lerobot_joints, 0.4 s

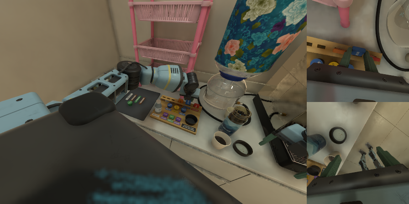R joints 89 43 -77 102 86 -98 92, 450 -216 162, 0 0 -100, -56 -83 0, 100. L joints 94 26 -102 71 69 -60 68, 638 189 81, 44 2 -90, 23 -97 9, 34. Torso joints 519. Base. Head 39 43. Camera 73 52 549, 57 45 -68, 62 -78 0
{"right_j1.pos": 88.7, "right_j2.pos": 43.2, "right_j3.pos": -77.4, "right_j4.pos": 102.1, "right_j5.pos": 85.7, "right_j6.pos": -98.0, "right_j7.pos": 92.1, "right_grip.pos": 91, "left_j1.pos": 93.7, "left_j2.pos": 26.4, "left_j3.pos": -101.6, "left_j4.pos": 71.0, "left_j5.pos": 69.4, "left_j6.pos": -60.4, "left_j7.pos": 67.6, "left_grip.pos": 31, "t1.pos": 519.3, "forward.pos": 0.0, "left.pos": 0.0, "turn_left.pos": 0.0, "pan.pos": 38.5, "tilt.pos": 43.1}

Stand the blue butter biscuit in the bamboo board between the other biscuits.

{"right_j1.pos": 88.7, "right_j2.pos": 43.2, "right_j3.pos": -77.5, "right_j4.pos": 102.1, "right_j5.pos": 85.7, "right_j6.pos": -98.0, "right_j7.pos": 92.1, "right_grip.pos": 91, "left_j1.pos": 93.2, "left_j2.pos": 27.4, "left_j3.pos": -106.3, "left_j4.pos": 81.5, "left_j5.pos": 49.7, "left_j6.pos": -60.6, "left_j7.pos": 84.6, "left_grip.pos": 28, "t1.pos": 519.3, "forward.pos": 0.0, "left.pos": 0.0, "turn_left.pos": 0.0, "pan.pos": 38.5, "tilt.pos": 43.1}
